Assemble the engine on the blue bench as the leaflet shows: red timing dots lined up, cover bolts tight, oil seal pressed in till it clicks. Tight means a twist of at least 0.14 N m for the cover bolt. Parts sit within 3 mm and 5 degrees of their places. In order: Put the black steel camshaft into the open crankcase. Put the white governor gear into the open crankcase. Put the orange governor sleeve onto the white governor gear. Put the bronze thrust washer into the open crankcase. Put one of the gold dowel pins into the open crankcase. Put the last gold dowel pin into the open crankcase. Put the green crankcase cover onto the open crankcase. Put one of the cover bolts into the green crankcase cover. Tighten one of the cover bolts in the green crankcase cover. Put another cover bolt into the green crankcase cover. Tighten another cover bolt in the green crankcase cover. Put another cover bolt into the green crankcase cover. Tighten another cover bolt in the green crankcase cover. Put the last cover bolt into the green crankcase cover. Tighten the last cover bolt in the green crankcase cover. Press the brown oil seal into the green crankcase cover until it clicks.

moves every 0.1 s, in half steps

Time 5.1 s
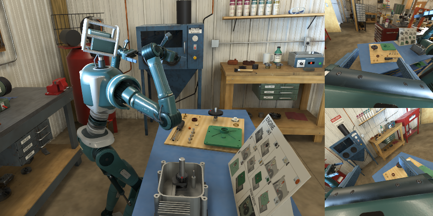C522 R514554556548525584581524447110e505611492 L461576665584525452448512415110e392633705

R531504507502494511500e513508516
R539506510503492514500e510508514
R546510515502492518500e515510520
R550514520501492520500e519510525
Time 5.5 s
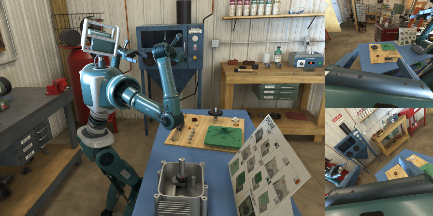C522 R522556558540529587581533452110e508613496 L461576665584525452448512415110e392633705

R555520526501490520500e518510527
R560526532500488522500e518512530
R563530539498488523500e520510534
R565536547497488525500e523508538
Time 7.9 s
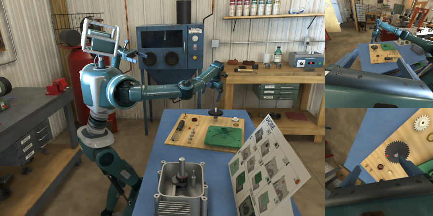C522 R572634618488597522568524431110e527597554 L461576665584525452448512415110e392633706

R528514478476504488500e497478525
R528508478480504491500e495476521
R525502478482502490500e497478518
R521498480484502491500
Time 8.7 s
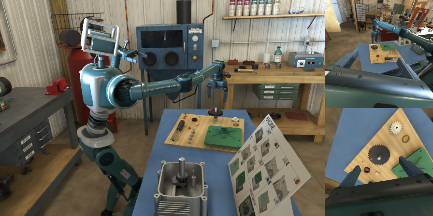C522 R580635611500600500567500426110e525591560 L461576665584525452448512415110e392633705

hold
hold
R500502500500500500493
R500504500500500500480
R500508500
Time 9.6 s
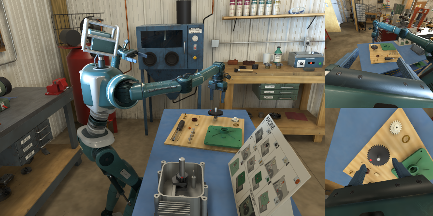C522 R580637610500600500567500426069e526592560 L461576665584525452448512415110e392633705

R500508500500500500484
R500508500
R500510500500500500484
R500510500
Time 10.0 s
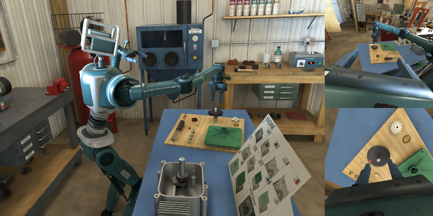C522 R581639610500600500567500426044e526593559 L461576665584525452448512415110e392633705

R500510500500500500494
R500518500
R500528500
R500522500
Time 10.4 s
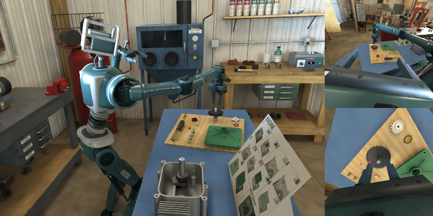C522 R581643610500600500567500425038e526595559 L461576665584525452448512415110e392633705

hold
hold
R500500500
hold
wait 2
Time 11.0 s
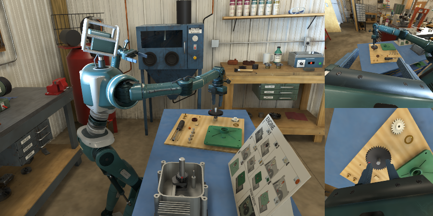C522 R581644610500600500567500426038e526596559 L461576665584525452448512415110e392633705

R496514499
R490526498
R492534497
R498532499
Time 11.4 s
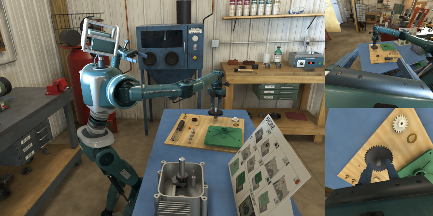C522 R579649610500600500567500426038e526598556 L461576665584525452448512415110e392633705

R500530500
R500526500
R500516500
hold
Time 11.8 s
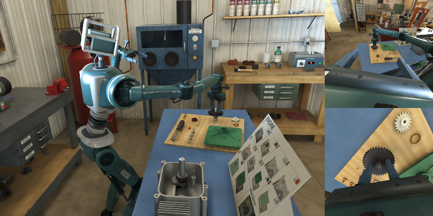C522 R579654610500600500567500426038e526600556 L461576665584525452448512415110e392633705

hold
R500500500500500500462
hold
hold
hold
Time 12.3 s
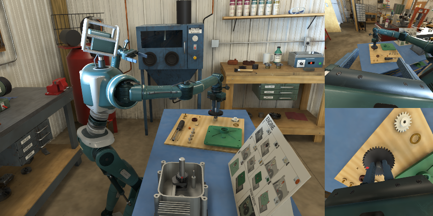C522 R579654610500600500567500426017e526600556 L461576665584525452448512415110e392633705

hold
hold
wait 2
R500486500
R500472500
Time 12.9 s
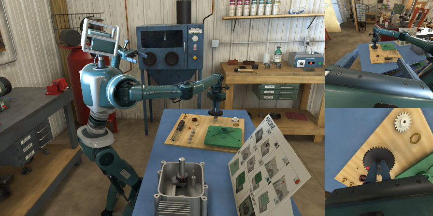C522 R579653610500600500567500426013e526600556 L461576665584525452448512415110e392633705

R499462502
R498456496
R494444474501502498500
R489436446502506494500
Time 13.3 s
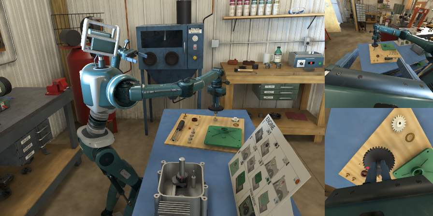C522 R579644608501600500566500425013e527596553 L461576665584525452448511415110e392633705

R486440422505510489500
R486450408507512486500e492484375
R489458400507514483500
R493462398506514480500
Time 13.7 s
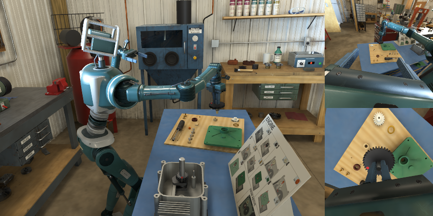C522 R576633589512599504560496420013e525593528 L461576665584525452448512415110e392633705

R494464396506516477500
R495468395507516476500
R496470393506518477500
R495472392502518480500
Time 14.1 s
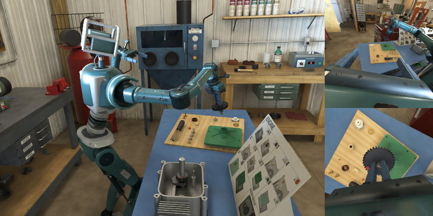C522 R575626567529595506548491413013e516593505 L461576665584525452448512415110e392633705

R494472393500518483500
R489474393499518487500
R486476390497518493500
R483478391497520498500
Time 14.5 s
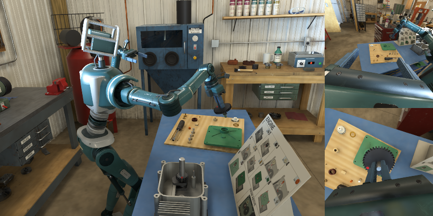C522 R573621544539592501535486407013e504594489 L461576665584525452448512415110e392633705

R480478391496520499500
R475480392494520501500
R469482393494520501500
R466484394496520502500
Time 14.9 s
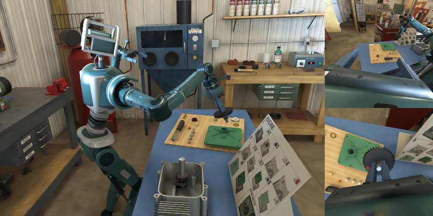C522 R568617520539592492521483404013e493595480 L461576665584525452448512415110e392633706

R462484396496520502500e450510467
R458484396496520502500e448514474
R454484398494520501500e447514475
R450486400494520501500e445512477
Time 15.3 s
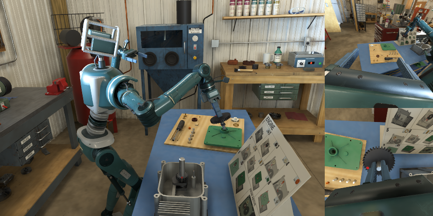C522 R559614498536592484507481402013e481598474 L461576665584525452448512415110e392633706

R445490404497520505500e439498475
R442492404500520507500e432480475
R441492406502520511500e430464481 Le498500499
R437494408505518513500e431450487
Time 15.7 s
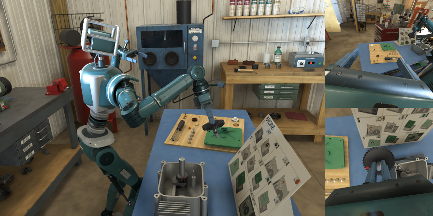C522 R547612477528594480493481402013e467594469 L461576665584525452448512415110e391633705

R435496411509518516500e432446492
R434496413510516517500e438444498
R433498414515516517500e449444504
R433502414516516516500e462454505
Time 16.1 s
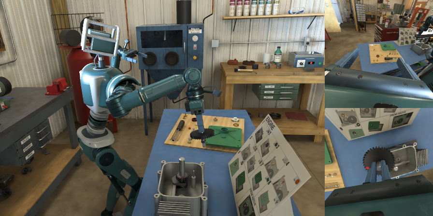C522 R533612458514598485483488402013e455583468 L461576665584525452448512415110e392633706

R434506413516516516500e473460508
R437510412515514513500
R439518412514514512500
R444528415512512508500
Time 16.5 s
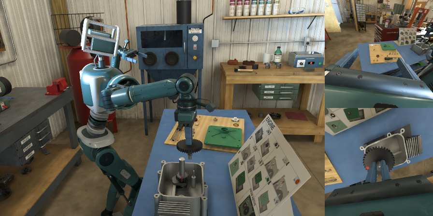C522 R519614439503600497473497404013e451578469 L461576665584525452448512415110e392633706

R455546425507508505500
R467560438
R483566464499502502500
R495564487
